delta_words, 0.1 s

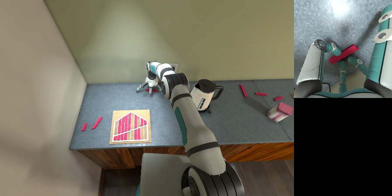R 36 894 727, -2 100 0, 16 0 99, 27, tips 0 -22 133, 113 -37 129, 13 17 132, -13 17 132, -111 -36 131. Base. Camera 905, 0 81 59, 100 0 0

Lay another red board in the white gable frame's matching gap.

R down 3 tipaway 0 open 1t500501500i501500500m499500500r501500500l498500498 B500500500
